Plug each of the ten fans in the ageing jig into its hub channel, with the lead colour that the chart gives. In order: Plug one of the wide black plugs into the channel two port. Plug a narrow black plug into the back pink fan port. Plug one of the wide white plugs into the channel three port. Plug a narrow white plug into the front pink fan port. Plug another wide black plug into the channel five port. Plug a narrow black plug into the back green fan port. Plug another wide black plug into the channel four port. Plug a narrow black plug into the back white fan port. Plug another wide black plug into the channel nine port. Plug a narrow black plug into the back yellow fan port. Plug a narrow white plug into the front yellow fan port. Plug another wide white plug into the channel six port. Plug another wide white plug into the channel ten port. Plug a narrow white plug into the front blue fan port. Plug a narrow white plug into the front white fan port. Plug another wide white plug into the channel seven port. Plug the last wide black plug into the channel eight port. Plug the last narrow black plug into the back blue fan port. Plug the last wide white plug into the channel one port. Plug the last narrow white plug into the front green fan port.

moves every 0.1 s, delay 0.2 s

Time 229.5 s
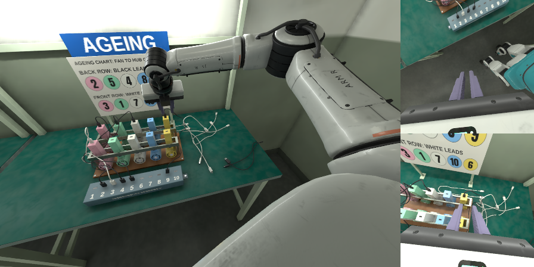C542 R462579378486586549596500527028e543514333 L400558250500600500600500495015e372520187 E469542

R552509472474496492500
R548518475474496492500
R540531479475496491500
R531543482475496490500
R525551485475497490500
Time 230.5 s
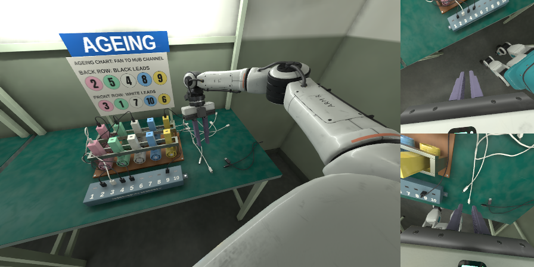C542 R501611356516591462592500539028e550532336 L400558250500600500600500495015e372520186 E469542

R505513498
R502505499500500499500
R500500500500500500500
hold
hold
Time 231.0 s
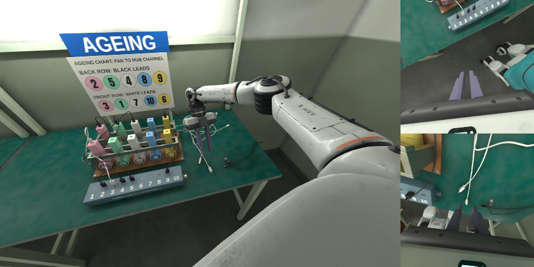C542 R504620354520587455591500541028e544540336 L400558250500600500600500495015e372520187 E469542

hold
R502506496501500500500
R504512490502499501500
R506521484504498502500
R508527480505498502500
R507527482504498502500
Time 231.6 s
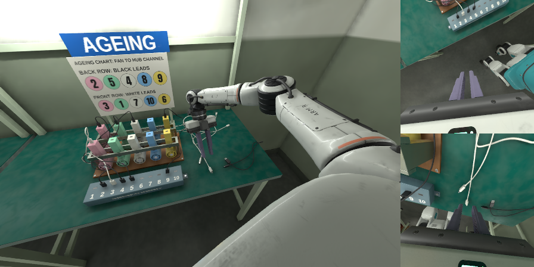C542 R505624351520588457591500542028e547540336 L400558250500600500600500495015e372520186 E469542

R504524488502499502500
R502520494501500501500
R502516497
R500509499
R500505499
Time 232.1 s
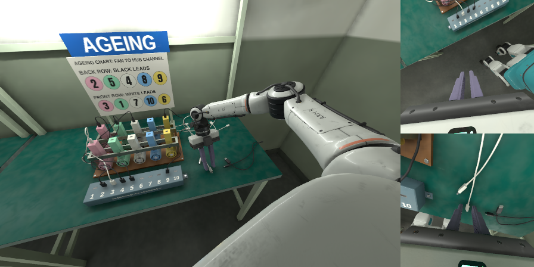C542 R508637344518591463590500544028e555544336 L400558250500600500600500495015e372520186 E469542

R500502500
hold
hold
R500501500500500500472
hold
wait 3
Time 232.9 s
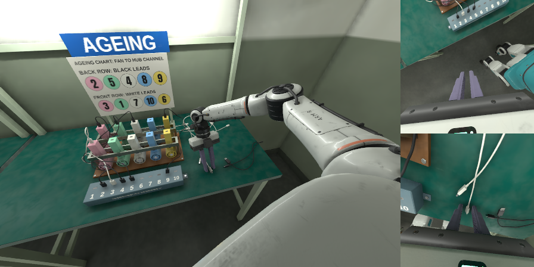C542 R508639344518591462590500544028e555545336 L400558250500600500600500495015e372520187 E469542

hold
hold
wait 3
R500496500
R500491500500502500500
R499484500502507501500
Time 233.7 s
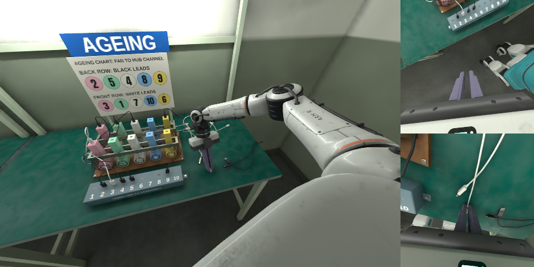C542 R508639344518591463590500544006e555545336 L400558250500600500600500495015e372520187 E469542

R498481500503514501500e518485499
R497481502505524502500e524483498
R496483503507532502500
R496486505509538501500
R496490507509541499500
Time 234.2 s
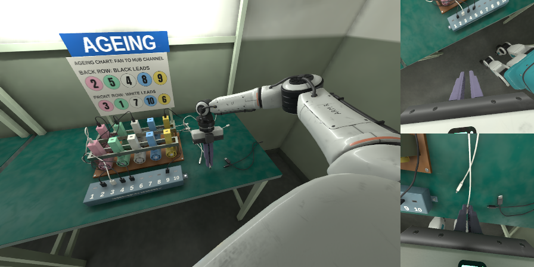C542 R507630344506594466599500516006e563539336 L400558250500600500600500495015e372520187 E469542

R496491509509542498500
R497491510509542496500
R498491510508542495500e506486497
R499491510507542494500e500487499
R500491509506542492500
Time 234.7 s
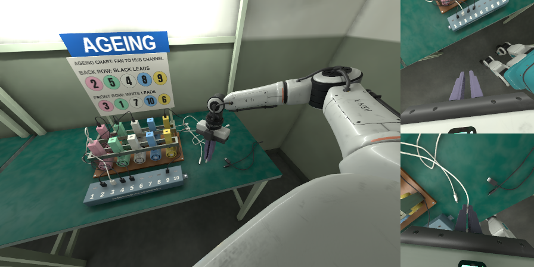C542 R505624349490599486581500441006e577534332 L400558250500600500600500495015e372520187 E469542

R500491508505542491500
R500490508503542491500
R501490508502543492500
R500490507501544494500e485491503
R500490506500544495500e487491502
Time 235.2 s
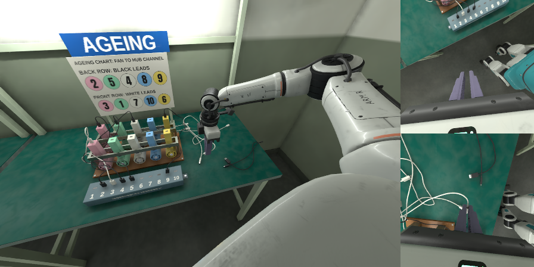C542 R505619354501600500513500401006e573527333 L400558250500600500600500495015e372520187 E469542

R500490505498543496500e488494502
R499491505498543497500e492496501
R499490505497542495500e488497502
R499490503493541494500e484499503
R498490502489540493500
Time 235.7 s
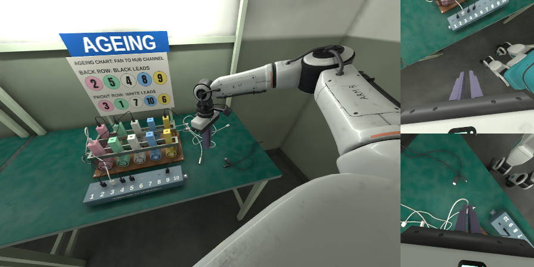C542 R505614357508599493435500424006e566524334 L400558250500600500600500495015e372520187 E469542

R498491501486538493500
R497491500483537495500
R496490500482536497500
R494489500481536499500
R493489501481536502500
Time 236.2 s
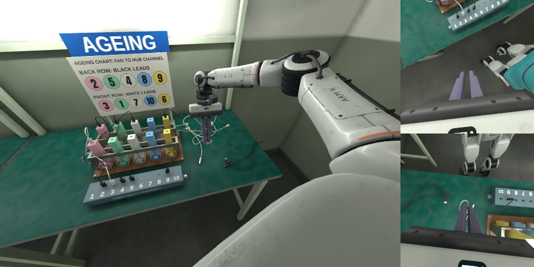C542 R503608358503593462401499489006e557526336 L400558250500600500600500495015e372520187 E469542

R493489503481536505500
R492489504482536508500
R491488505483536511500
R490487508485536513500
R490486510487535515500e551506485
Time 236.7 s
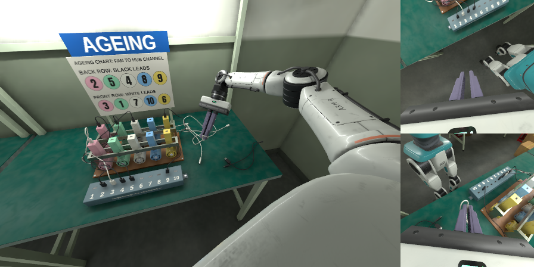C542 R499602359461572443417500556006e562535336 L400558250500600500600500495015e372520186 E469542

R491485512489534516500
R492479517492529514500
R491473520495523511500
R485471519498514507500
R477472516500507504500
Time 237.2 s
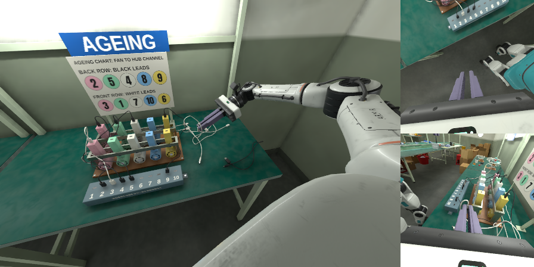C542 R494591367416545469466500594006e587538327 L400558250500600500600500495015e372520187 E469542

R465479508500503502500
R456487499
R452497492
R452505489
R460512490
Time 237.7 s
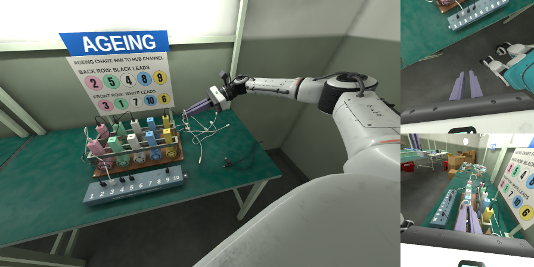C542 R476580371411540478476500597006e584536329 L400558250500600500600500495015e372520187 E469542

R470517493
R482517496
R491516498
R496511499
R499507500
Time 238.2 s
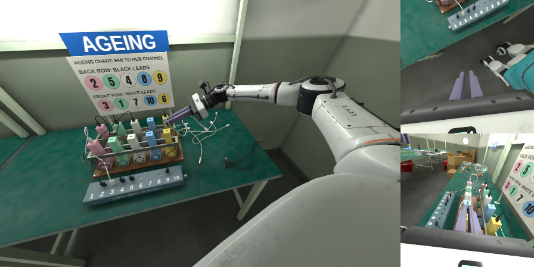C542 R459587367411540478476500597006e573540333 L400558250500600500600500495015e372520187 E469542

R500503500
hold
hold
R500503501
R499505502
R499507501
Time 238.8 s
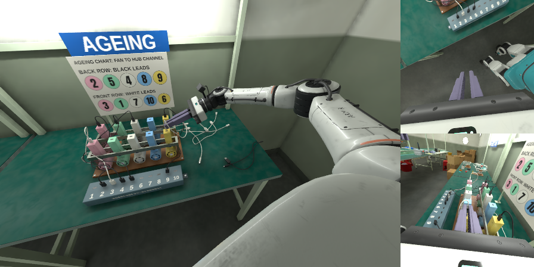C542 R458590367411540478476500597006e572541333 L400558250500600500600500495015e372520187 E469542

R500508500
R500509500
R500512500e497501500
R500515500
R500517500
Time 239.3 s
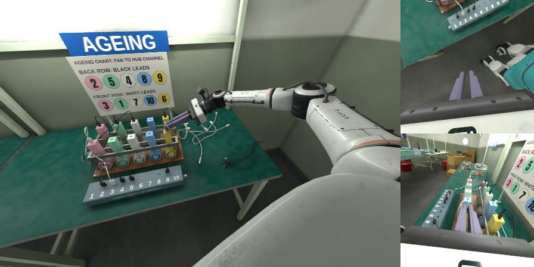C542 R458593367411539478476499597006e570543334 L400558250500600500600500495015e372520187 E469542

R500517500
R500512500
R500508500
R500504500
R500501500
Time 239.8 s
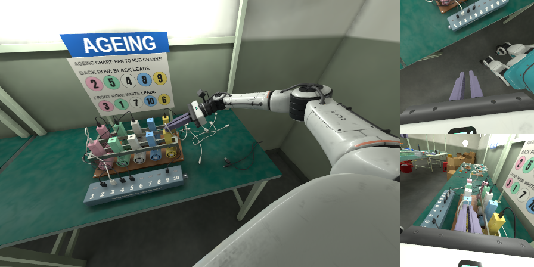C542 R458595368410538478476499597006e569545334 L400558250500600500600500495015e371520187 E469542

R500498500
hold
hold
R500498500500500500522
hold
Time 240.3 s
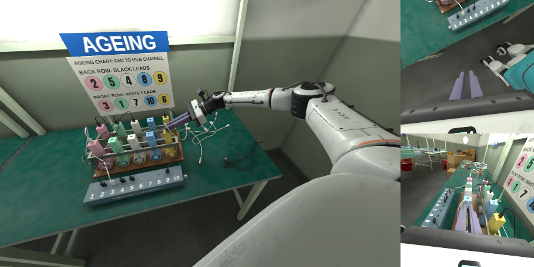C542 R458594367411540478476500597006e570543334 L400558250500600500600500495015e372520186 E469542

hold
hold
hold
hold
R502501500
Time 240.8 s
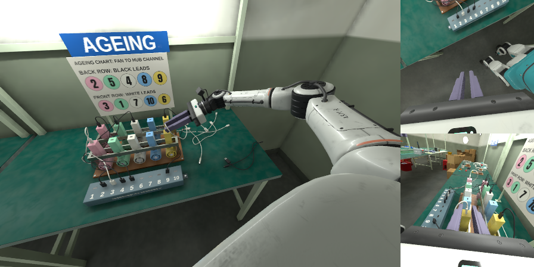C542 R458594367411540478476500597028e570543334 L400558250500600500600500495015e372520187 E469542

R506498501
R511495502
R520490504
R527486506500498499500
R529483506501493496500
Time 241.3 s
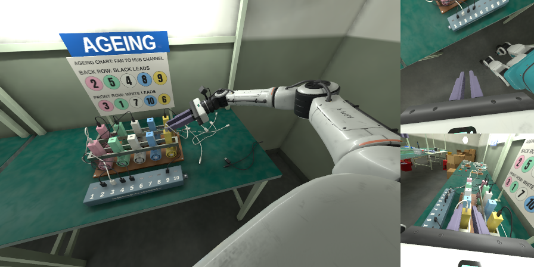C542 R461592368411540478476500597028e572542333 L400558250500600500600500495015e372520187 E469542

R527482504502487493500
R521483500505479488500
R515486497508473484500
R511489496510471484500
R510493497512471485500
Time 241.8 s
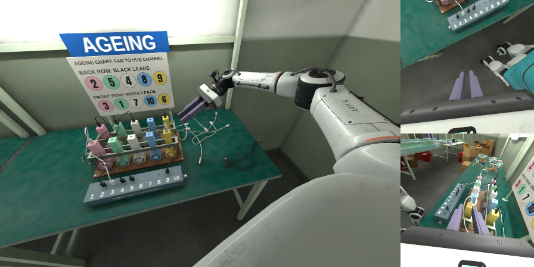C542 R476583370425554461453499588028e570535334 L400558250500600500600500495015e371520187 E469542

R512496496514469486500
R514496495516467487500
R515498494518466489500
R517501495519467491500
R518503497520468493500
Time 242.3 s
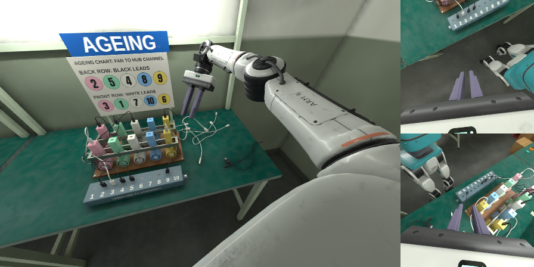C542 R483580368471581448412499547028e534529335 L400558250500600500600500495015e372520187 E469542

R517503498520468496500e528466496
R516502498520467499500
R515501497519466502500
R515501496516464504500
R515501495512462505500
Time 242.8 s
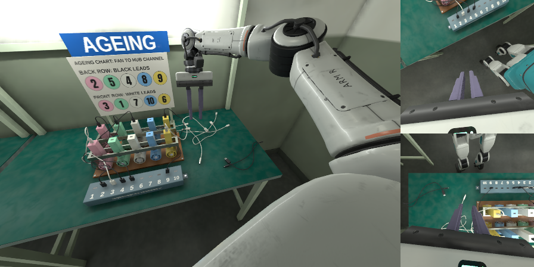C542 R492581367503597477401500485028e544513333 L400558250500600500600500495015e372520187 E469542

R514500493508460506500
R514500492505458505500
R515500492504458504500e530502495
R514500492503459506500e532505494
R513500491502459508500e535511493
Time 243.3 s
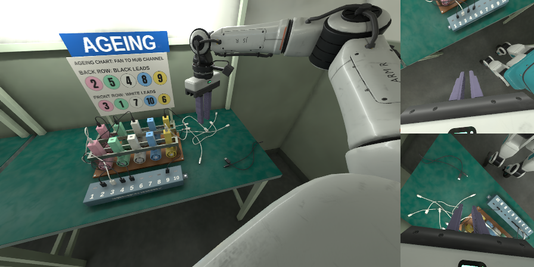C542 R501581363502600499439500420028e564509330 L400558250500600500600500495015e372520187 E469542

R512500491502460512500e538516491
R510500490501461515500
R509501489498462516500
R507502489496462516500
R505505490494462515500
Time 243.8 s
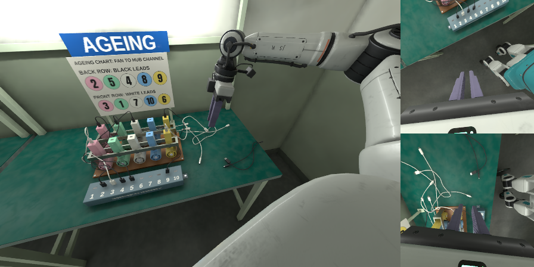C542 R507581358480598498512500401028e585516325 L400558250500600500600500495015e372520187 E469542

R504509491491462514500
R502512492489462514500
R501514493488462512500e469508518
R502515493487463510500
R503518494487466508500
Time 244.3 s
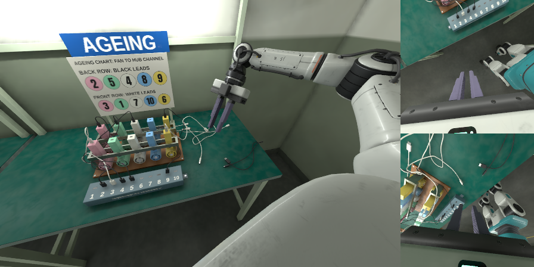C542 R510585353467586462575500434028e588526326 L400558250500600500600500495015e372520186 E469542

R504527496488472505500
R503536497491479502500
R502546498496488501500
R501552500499494500500
R501550501
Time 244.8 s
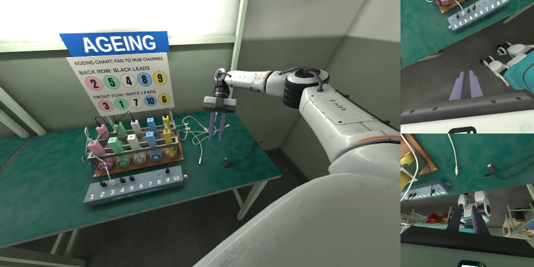C542 R511600350487571431598500481028e563536336 L400559250500600500600500495015e372520186 E469542

R500541501
R500528500
R500517500
hold
R500501501
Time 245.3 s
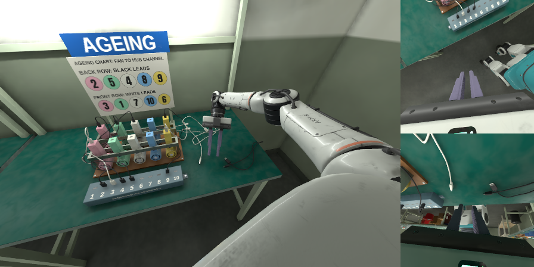C542 R511622350489571430599500485028e553549336 L400558250500600500600500495015e372520186 E469542

hold
hold
B503500500
B514500500
B529500500
B542500500
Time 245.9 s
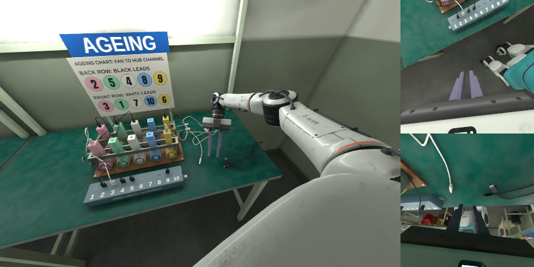C542 R511623351489571431599500484028e553550335 L400558250500600500600500495015e372520186 E469542

B547500500
B543500500
B531500500
B514500500
hold
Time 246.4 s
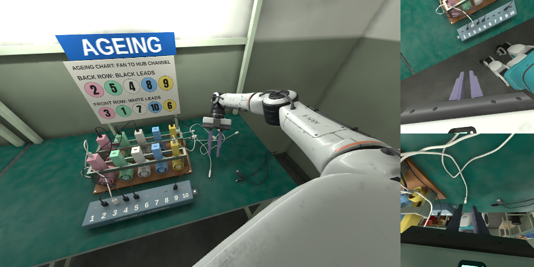C542 R511623350489571431599500484028e554549333 L400559250500600500600500495015e373520184 E469542

hold
hold
hold
hold
hold
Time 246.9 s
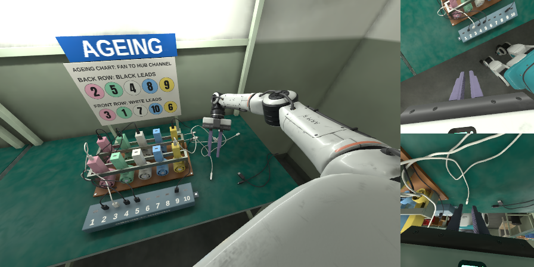C542 R511623350489571431599500484028e553550336 L400559250500600500600500495015e372520187 E469542

R499503493
R498509486
R497515477
R496519470
R496521473500501500500
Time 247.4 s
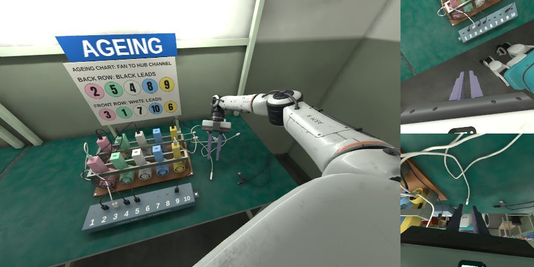C542 R511626346489571431599500485028e556550335 L400559250500600500600500495015e372520186 E469542

R497520481
R498518489
R499515494
R500509498
R500505500
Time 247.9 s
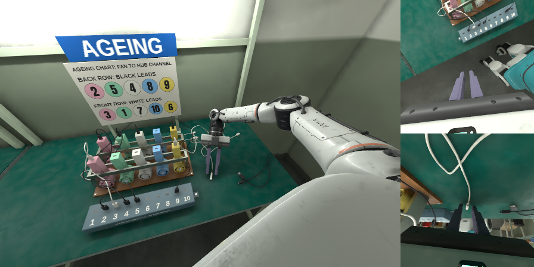C542 R509637335489571431599500484028e563553334 L400558250500600500600500495015e372520186 E469542

hold
hold
R500501500500500500472
hold
hold
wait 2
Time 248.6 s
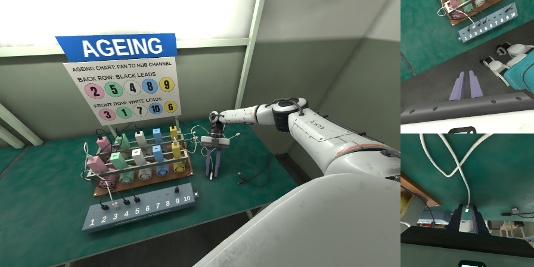C542 R509638335489571431599500484027e562554334 L400559250500600500600500495015e372520187 E469542

hold
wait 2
R500496500
R500490500
R498479500
R494470498
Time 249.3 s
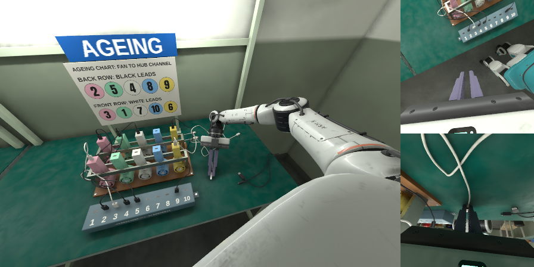C542 R509637335489571431599500484007e562554334 L400559250500600500600500495015e372520186 E469542

R489463497501498500500e503478503
R484459496504495500500
R482461493509490499500
R484467488514484499500
R491476479520479500500
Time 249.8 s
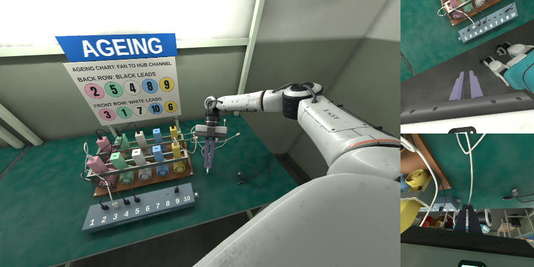C542 R503619333493575434599500489007e565544335 L400558250500600500600500495015e372520186 E469542

R500485471524475503500
R507493465524473506500
R511498461522473507500
R510500457520473509500e511485495
R507499456517471510500e504488497
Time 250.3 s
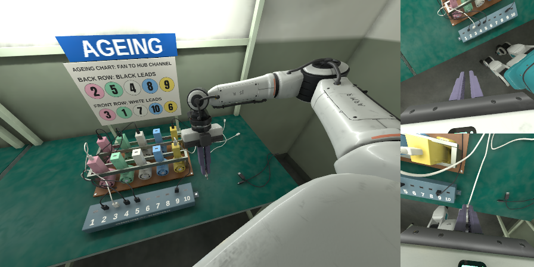C542 R502609319509596473594500534007e568530334 L400558250500600500600500495015e372520187 E469542

R496499463512469509500
R481499475509469509500
R464500490508469510500
R451499502508469513500
R443499509508471519500e489504502
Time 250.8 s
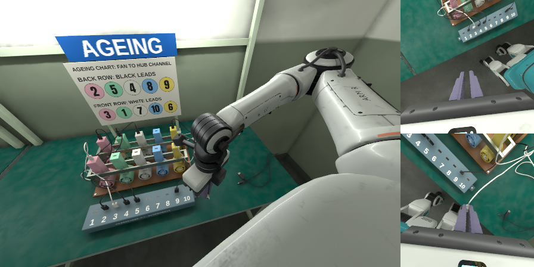C542 R498609301496600503561500579007e566525334 L400558250500600500600500495015e372520187 E469542

R440498512508472524500
R440498511506472526500
R442500509503472527500
R450505506501475526500
R460511503499478523500
